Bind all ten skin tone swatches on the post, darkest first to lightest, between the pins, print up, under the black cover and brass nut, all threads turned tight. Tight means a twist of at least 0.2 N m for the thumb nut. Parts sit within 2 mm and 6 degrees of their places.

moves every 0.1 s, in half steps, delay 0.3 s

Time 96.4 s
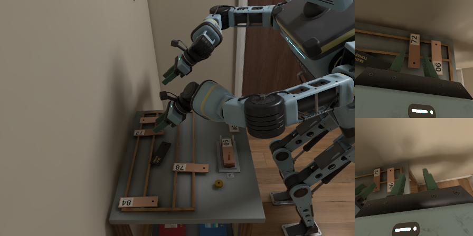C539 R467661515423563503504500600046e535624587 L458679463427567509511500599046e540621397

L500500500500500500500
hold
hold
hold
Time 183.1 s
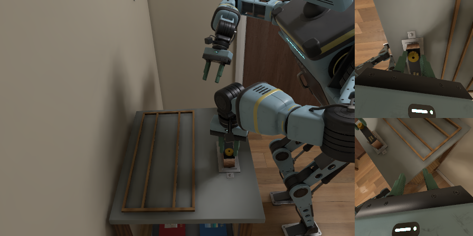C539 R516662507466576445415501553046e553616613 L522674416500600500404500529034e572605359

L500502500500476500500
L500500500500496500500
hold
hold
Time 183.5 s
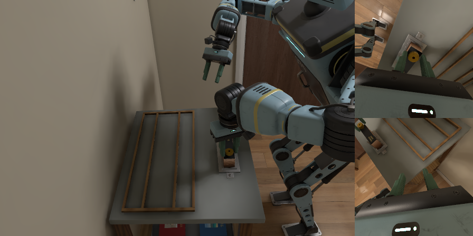C539 R516662507466576445415501553046e553616613 L522674416499600500404500471034e572605359

L500500500500500500466
hold
hold
hold
L500500500500524500500
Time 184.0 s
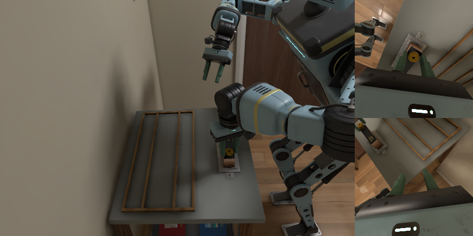C539 R516662507466576445415501553046e553616613 L522674416499600500404500471034e572605359

L500500500500568500500e498500502
L500500500500598500500
L500500500500606500500e498500502
L500500500500608500500
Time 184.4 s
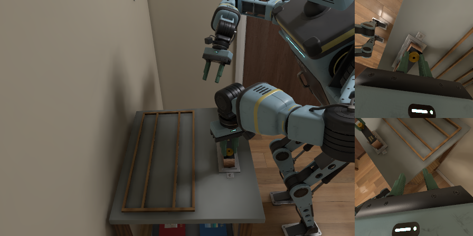C539 R516662507466576445415501553046e553616613 L522674416499600500403500477025e572605359

L500500500500610500500
L500500500500608500500e498500502
L498500500500608500500
L498500500500608500500
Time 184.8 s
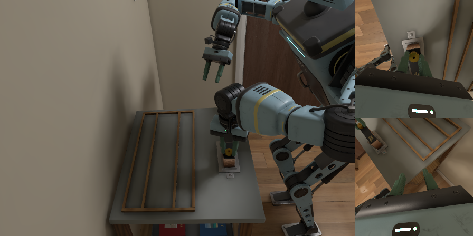C539 R516662507466576445415501553046e553616613 L522674416500600501414500551025e572606358

L500500500500608502500e498502502
L500500500500608502500
L500500500500608500500
L498502500500610500500e498500502
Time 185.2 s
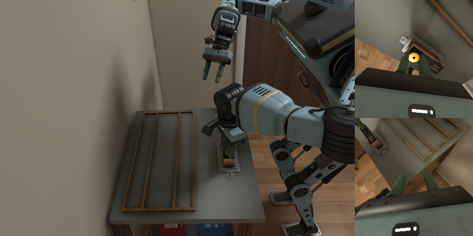C539 R516662507466576445415501553046e553616613 L522674416501600501477500597025e571607358

L498500502500610500500
L498500502500608502500
L498500500500608502500e500502500
L498502500500608502500
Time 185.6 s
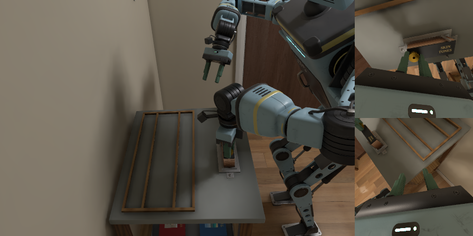C539 R516662507466576445415501553046e553616613 L522674416501600500555499584025e572607358

L498500500500608500500
L498500500500608500500e500500500
L500500500500610500500
L500500502500610500500
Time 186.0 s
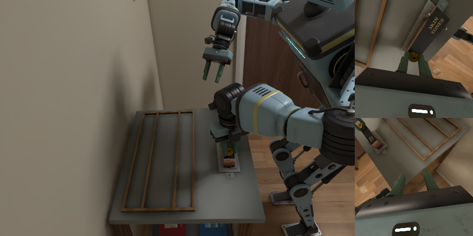C539 R516662507466576445415501553046e553616613 L522674416500600500598500518025e571607358

L500500500500608500500e500502500
L500500500500608500500
L500500500500608500500e500496502
L500500500500608500500
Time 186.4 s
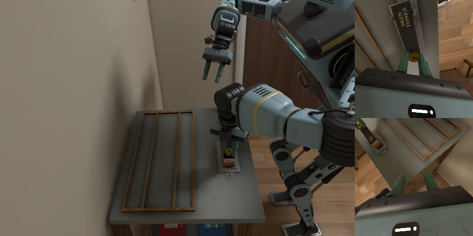C539 R516662507466576445415501553046e553616613 L522674416500600499581500442025e571608358

L500500500500608500500
L500500500500610500500
L500500500500608500500e500502500
L500500500500584500500
